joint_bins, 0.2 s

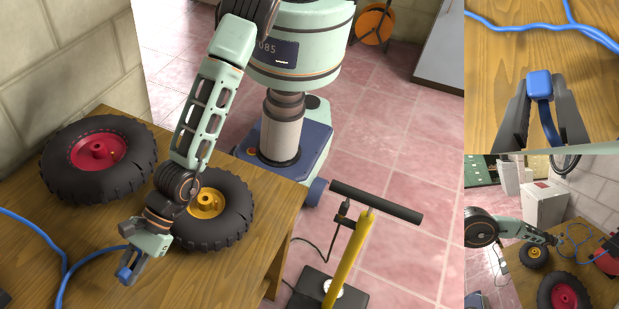R joints -8 92 -11 45 -148 10 -20, 904 21 677, 80 -10 -59, -5 -99 10, 21. Torso joints 142. Camera 1104 377 1412, -61 -33 -72, -48 87 1

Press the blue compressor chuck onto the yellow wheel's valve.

128 111 133 151 132 132 131 1 128
